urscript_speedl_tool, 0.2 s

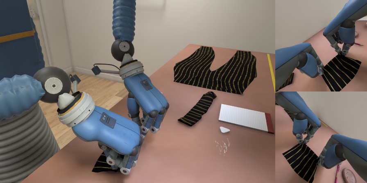R -51 470 437, -2 100 9, 99 3 -12, 0, tips 24 60 199, 31 82 200, 11 72 101, -18 69 90. L 16 472 564, -8 100 -5, -76 -3 65, 0, tips 19 -60 198, 33 -77 199, 11 -72 101, -18 -69 90. Camera 521, 0 46 89, 100 0 0

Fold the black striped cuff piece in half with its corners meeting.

speedl(in_tool([0.002, 0.047, 0.025, -0.07, -0.13, -0.23]), a=5) # right
rq_move(255) # right
set_thumb([0.000, 0.000, 0.000]) # right
set_index([0.000, 0.000, 0.000]) # right
set_middle([0.000, 0.000, 0.000]) # right
set_ring([0.000, 0.000, 0.000]) # right
speedl(in_tool([-0.028, -0.033, 0.018, 0.02, -0.07, 0.07]), a=5) # left
rq_move(255) # left
set_thumb([0.000, 0.000, 0.000]) # left
set_index([0.000, 0.000, 0.000]) # left
set_middle([0.000, 0.000, 0.000]) # left
set_ring([0.000, 0.000, 0.000]) # left
